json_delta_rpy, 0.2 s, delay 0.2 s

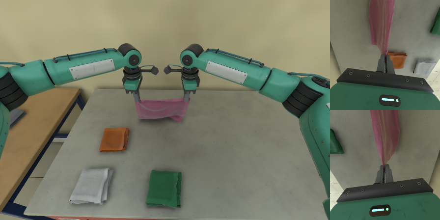R 656 -100 1022, 0 0 -100, 100 4 0, 4. L 654 129 1025, 1 0 -100, -99 10 -1, 4. Base. Head 0 46. Camera 138 0 1482, 69 0 -72, 0 -100 0

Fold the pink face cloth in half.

{"right": {"position": {"x": -6.5, "y": -0.4, "z": 25.6}, "rotation": {"roll": 0.0, "pitch": -0.1, "yaw": -0.6}, "grip": 0.02}, "left": {"position": {"x": -6.4, "y": 2.1, "z": 25.3}, "rotation": {"roll": -0.1, "pitch": 0.0, "yaw": 1.6}, "grip": 0.03}}
